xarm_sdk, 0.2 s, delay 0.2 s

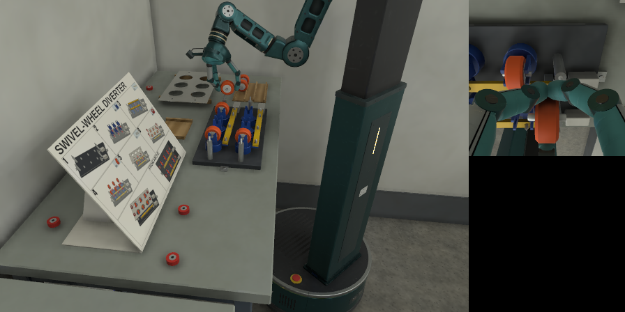R 300 280 135, -6 -6 -100, 21 -98 5, 33, tips 0 -7 152, 8 4 152, -51 29 154. Base. Camera -655 1026 632, 64 -54 -55, -65 -76 1
arm.set_servo_cartesian([300.0, 279.9, 134.6, 177.3, 4.1, 12.1])
arm.set_gripper_position(189)
arm.move_thumb(0.0, -6.8, 151.8)
arm.move_index(7.7, 4.4, 152.1)
arm.move_middle(-50.7, 29.2, 153.7)
base.move(0.0, 0.0, 0.0)

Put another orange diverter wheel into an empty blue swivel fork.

arm.set_servo_cartesian([244.1, 356.9, 135.5, 177.0, 5.5, 12.1])
arm.set_gripper_position(103)
arm.move_thumb(0.0, -1.6, 149.2)
arm.move_index(4.6, 2.6, 150.4)
arm.move_middle(-43.9, 25.0, 153.6)
